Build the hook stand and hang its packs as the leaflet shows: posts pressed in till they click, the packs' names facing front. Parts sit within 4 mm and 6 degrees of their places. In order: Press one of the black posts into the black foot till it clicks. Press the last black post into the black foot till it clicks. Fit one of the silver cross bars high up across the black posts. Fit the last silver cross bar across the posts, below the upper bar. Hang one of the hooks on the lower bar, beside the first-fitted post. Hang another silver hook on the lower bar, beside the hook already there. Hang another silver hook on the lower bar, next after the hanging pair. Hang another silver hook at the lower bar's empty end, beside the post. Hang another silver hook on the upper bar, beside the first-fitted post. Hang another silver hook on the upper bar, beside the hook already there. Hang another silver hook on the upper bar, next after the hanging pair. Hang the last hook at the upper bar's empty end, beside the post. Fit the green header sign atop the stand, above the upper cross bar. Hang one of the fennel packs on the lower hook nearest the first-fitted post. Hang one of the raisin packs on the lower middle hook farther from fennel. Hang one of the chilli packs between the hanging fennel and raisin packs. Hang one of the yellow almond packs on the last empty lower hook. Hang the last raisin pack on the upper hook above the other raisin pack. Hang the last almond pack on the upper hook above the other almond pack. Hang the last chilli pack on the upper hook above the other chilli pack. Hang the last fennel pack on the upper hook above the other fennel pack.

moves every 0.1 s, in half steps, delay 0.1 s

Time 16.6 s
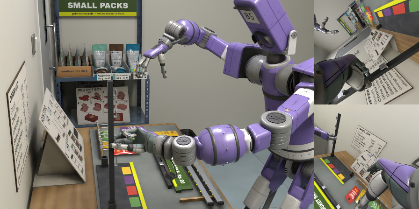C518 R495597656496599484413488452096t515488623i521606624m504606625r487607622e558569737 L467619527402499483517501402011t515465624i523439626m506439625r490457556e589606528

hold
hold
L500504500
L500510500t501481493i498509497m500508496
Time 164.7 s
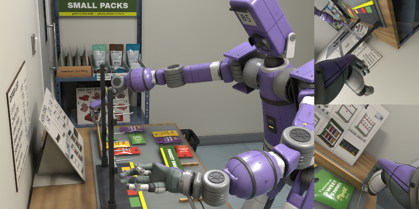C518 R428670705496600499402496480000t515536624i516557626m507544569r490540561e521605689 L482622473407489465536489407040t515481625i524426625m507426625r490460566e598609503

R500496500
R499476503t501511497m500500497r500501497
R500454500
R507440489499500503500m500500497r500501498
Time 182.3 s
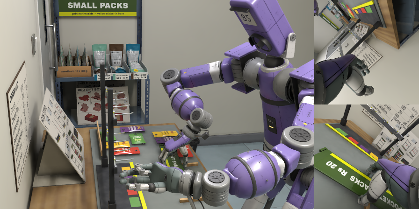C518 R519678607500600505401501485062t515506625i524583626m506583625r490540565e517609676 L482622473407489465536489407040t515481625i524426625m507426625r490460566e598609503

Ri499491499m500490498r500500497
hold
Rr500500497
Rt501518499r500500497
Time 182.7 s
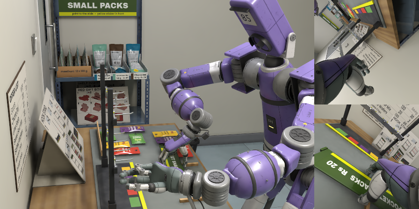C518 R519678607500600505401501485061t515507625i524583625m507583625r490540561e517609676 L482622473407489465536489407040t515481625i524426625m507426625r490460566e598609503

R500486500
R500462500r500501498
R497430497507494502500e489460493
R492406490519480506500e481440477
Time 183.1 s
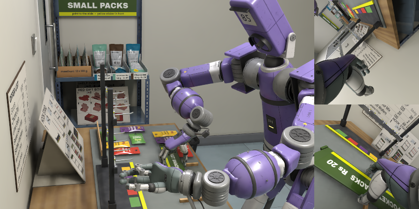C518 R519674607500600505401501485061t515507625i524583625m507583625r490541558e517608677 L482622473407489465536489407040t515481625i524426625m507426625r490460566e598609503

R489394481531466510500r500501499e480428461
R484398474543454512500e481426447
R479408471550448514500e485424441
R479412471552446515500r499501499e490424442
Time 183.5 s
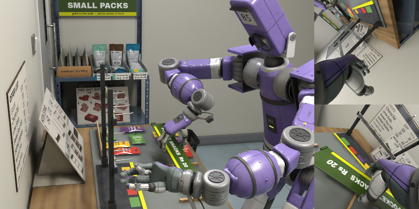C518 R516654604491597524407500464061t515507625i524583625m507583625r490542557e513594670 L482621473407488465536489407040t515481625i524426625m507426625r490460566e598608503

R477410472552448515500e498424446
R477412472552446513500e503426456
R475414473552446513500e509426465
R475420473552448513500
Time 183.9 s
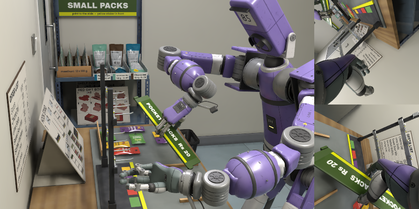C518 R510635599467580549427511432061t515507625i524583625m507583625r489543556e512578659 L482622472407489465536489407040t515481625i524426625m507426625r490460566e598609503

R473422473553448513500
R473426473553448511500
R472424474553448511500
R470426475553448511500
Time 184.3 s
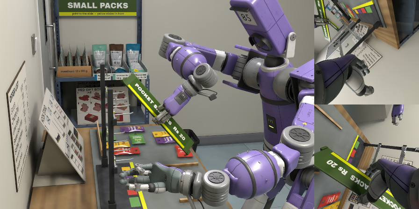C518 R503617594440555558454536419061t515507625i524583625m507583625r489543556e515565653 L482622473407489465536489407040t515481625i524426625m507426625r490460566e598609503

R465426474555448512500
R465430474555448512500e521452494
R465432474555448510500e521456499
R463432475555450510500t499518499e518462504
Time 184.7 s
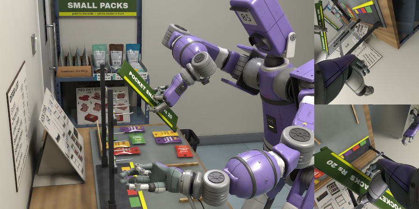C518 R496601588416528547480565426061t515507625i524583625m507583625r489543556e519555651 L482622473407489465536489407040t515481625i524426625m507426625r490460566e598609503

R459432474555450510500
R457438475555450510500
R455438474557450511500
R453440474557450511500
